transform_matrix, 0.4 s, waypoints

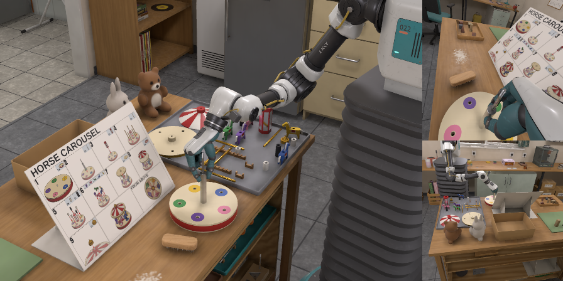R 480 -364 925, 15 31 -94, 90 -44 0, 4, tips 14 34 124, 16 61 126, 7 44 65, -9 41 58, -21 41 52. Base. Camera 1430 497 1860, -64 -56 -54, -66 75 0
matrix: 0.418 0.896 0.146 0.480 0.843 -0.443 0.306 -0.364 0.339 -0.005 -0.941 0.925; gripper: 0.004; thumb: 0.014 0.034 0.124; index: 0.016 0.061 0.126; middle: 0.007 0.044 0.065; ring: -0.009 0.041 0.058; little: -0.021 0.041 0.052
base: 0.000 0.000 0.000

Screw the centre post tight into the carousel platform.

matrix: 0.804 0.515 0.295 0.479 0.485 -0.857 0.173 -0.362 0.342 0.004 -0.940 0.926; gripper: 0.000; thumb: 0.018 0.046 0.120; index: 0.019 0.044 0.120; middle: 0.007 0.045 0.063; ring: -0.010 0.042 0.057; little: -0.021 0.042 0.051
